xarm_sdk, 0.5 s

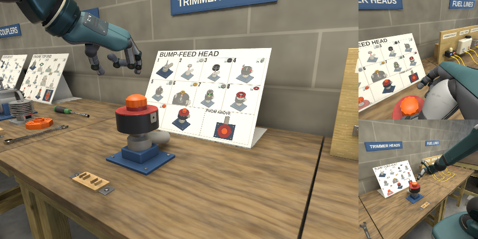R 480 135 228, 32 59 -74, 88 -48 0, 42, tips 15 8 124, 15 85 125, 6 44 74. Base. Camera 326 -361 263, 50 82 -29, 85 -53 -2
arm.set_servo_cartesian([479.8, 135.5, 228.2, -179.9, -42.4, 61.2])
arm.set_gripper_position(369)
arm.move_thumb(15.3, 7.8, 124.0)
arm.move_index(15.0, 85.3, 125.1)
arm.move_middle(6.0, 43.6, 73.8)
base.move(0.0, 0.0, 0.0)

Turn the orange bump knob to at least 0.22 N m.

arm.set_servo_cartesian([478.4, 135.2, 228.9, -179.8, -42.4, 61.2])
arm.move_thumb(14.8, 7.4, 123.9)
arm.move_index(15.0, 85.5, 125.1)
arm.move_middle(5.7, 43.5, 73.1)
base.move(0.1, 0.0, 0.0)
